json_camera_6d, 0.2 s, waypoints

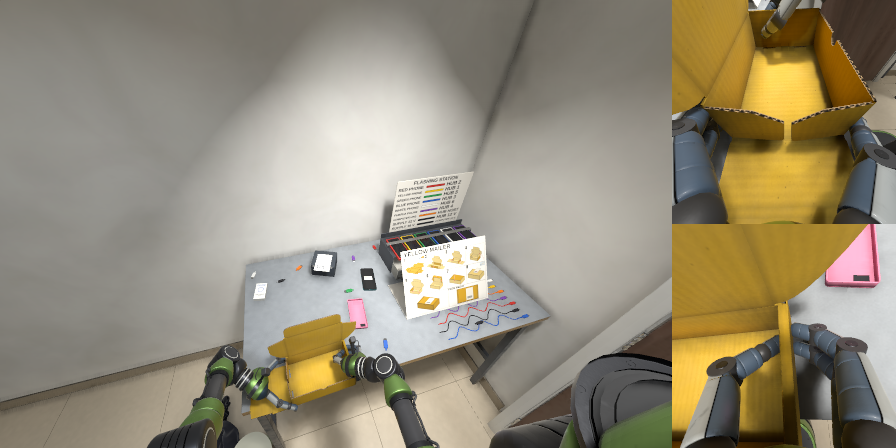R 31 477 897, -26 16 95, 95 -13 28, 4, tips 0 -6 139, 12 14 144, -12 15 144. L -153 537 829, 85 21 48, 24 67 -71, 126, tips 0 81 142, 12 -74 144, -12 -69 145. Base. Head -13 37. Camera 1776, 0 -80 -60
{"right": {"position": [0.031, 0.477, 0.897], "rotation": [-0.166, -0.979, 0.119, 0.952, -0.127, 0.279], "gripper": 0.004, "thumb": [0.000, -0.006, 0.139], "index": [0.012, 0.014, 0.144], "middle": [-0.012, 0.015, 0.144]}, "left": {"position": [-0.153, 0.537, 0.829], "rotation": [0.469, -0.715, -0.518, 0.237, 0.667, -0.706], "gripper": 0.126, "thumb": [0.000, 0.081, 0.142], "index": [0.012, -0.074, 0.144], "middle": [-0.012, -0.069, 0.145]}, "base": [0.000, 0.000, 0.000], "head": [-0.224, 0.642]}

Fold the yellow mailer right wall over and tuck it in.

{"right": {"position": [0.031, 0.480, 0.898], "rotation": [-0.163, -0.979, 0.122, 0.952, -0.123, 0.281], "gripper": 0.001, "thumb": [0.000, 0.001, 0.136], "index": [0.012, 0.006, 0.142], "middle": [-0.012, 0.004, 0.141]}, "left": {"position": [-0.151, 0.537, 0.830], "rotation": [0.473, -0.707, -0.526, 0.230, 0.675, -0.701], "gripper": 0.126, "thumb": [0.000, 0.084, 0.139], "index": [0.012, -0.077, 0.144], "middle": [-0.012, -0.073, 0.145]}, "base": [0.000, 0.000, 0.000], "head": [-0.224, 0.642]}
